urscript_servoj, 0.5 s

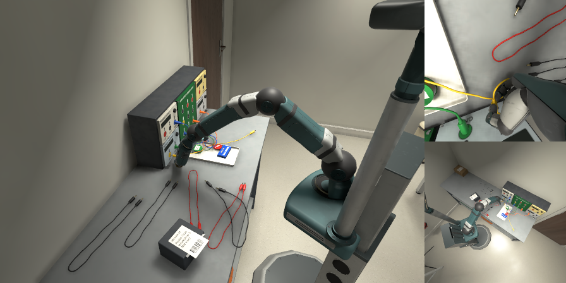R joints -25 47 84 18 -127, 707 256 45, 86 -14 -49, -36 54 -76, 2, tips 18 34 107, 18 58 108, 6 45 62. Torso joints 620. Base. Camera -149 820 857, 59 -56 -58, -68 -73 0
servoj([-0.4281, 0.8238, 1.4647, 0.3073, -2.2189])
rq_move(249)
set_thumb([0.018, 0.034, 0.107])
set_index([0.018, 0.058, 0.108])
set_middle([0.006, 0.045, 0.062])
set_torso([0.620])
set_base([0.000, 0.000, 0.0000])

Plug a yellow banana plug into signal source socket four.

servoj([-0.4298, 0.8414, 1.4297, 0.3278, -2.2184])
rq_move(255)
set_thumb([0.019, 0.040, 0.105])
set_index([0.019, 0.053, 0.105])
set_middle([0.006, 0.045, 0.063])
set_base([0.000, 0.000, 0.0001])
